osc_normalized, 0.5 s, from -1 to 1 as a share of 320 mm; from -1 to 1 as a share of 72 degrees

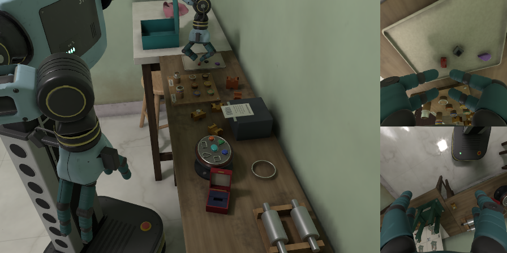R 353 -341 264, 0 0 -100, 0 100 0, 112, tips 19 -66 131, 19 66 131, -19 66 131, -19 -66 131. L 241 546 28, 2 -24 -97, 100 10 0, 16, tips 19 16 109, 19 -16 109, -19 -16 109, -19 16 109. Base. Camera 620 -629 717, -26 72 -64, 95 32 -1

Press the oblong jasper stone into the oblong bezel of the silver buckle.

[0.000, 0.000, 0.000, 0.000, 0.000, 0.000, -1.00, 0.000, 0.000, 0.000, 0.000, 0.000, 0.000, 0.000, 0.000, 0.000, 0.000, 0.000, 0.000, 0.001, -0.001, -0.057, 0.000, 0.000, 0.000, 0.71, 0.000, 0.000, 0.000, 0.000, 0.000, 0.000, 0.000, 0.000, 0.000, 0.000, 0.000, 0.000, 0.000, 0.000, 0.000]
